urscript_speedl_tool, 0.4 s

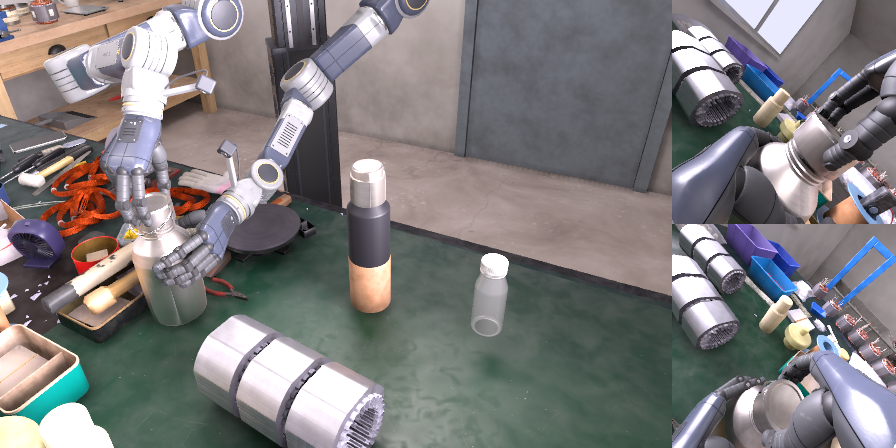R -311 431 736, 1 100 -1, -23 -1 -97, 58, tips 15 10 125, 24 81 126, 6 84 125, -10 43 55, -22 42 51. L -321 514 734, -92 19 -34, -34 1 94, 96, tips 15 9 123, 21 -105 124, 5 -100 126, -12 -102 122, -28 -105 101. Camera 646, -3 55 84, 100 5 0

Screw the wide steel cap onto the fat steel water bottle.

speedl(in_tool([0.000, 0.000, 0.002, 0.00, 0.00, -0.04]), a=5) # right
rq_move(77) # right
set_thumb([-0.014, -0.043, 0.002]) # right
set_index([0.004, 0.030, 0.002]) # right
set_middle([0.001, 0.031, 0.003]) # right
set_ring([0.000, 0.000, 0.000]) # right
set_little([0.000, 0.000, 0.000]) # right
speedl(in_tool([0.000, 0.000, 0.000, 0.00, 0.00, 0.00]), a=5) # left
rq_move(0) # left
set_thumb([0.003, 0.033, -0.004]) # left
set_index([0.002, -0.024, -0.006]) # left
set_middle([0.000, -0.021, 0.000]) # left
set_ring([0.000, -0.019, -0.003]) # left
set_little([0.000, -0.013, -0.009]) # left
